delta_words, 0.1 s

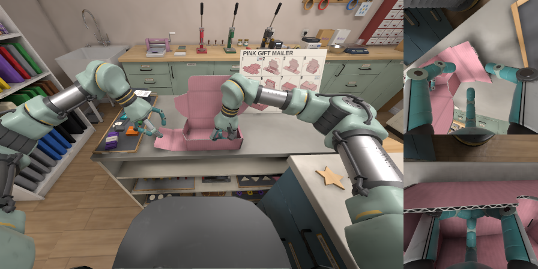R 82 434 397, -10 99 1, -88 -9 47, 0, tips 0 -7 128, 7 4 129, -6 5 128. L -176 375 394, 41 91 2, -91 41 -2, 62, tips 0 39 141, 34 -20 141, -34 -19 141. Base. Head 0 45. Camera 1292, 0 71 71, 100 0 0

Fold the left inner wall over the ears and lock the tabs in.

R right 1 down 11 tipnear 1t500501501i497498499m502497500 L right 4 up 10 near 3 tipright 1 close 20t500490493i490506492m510506492 B500500500
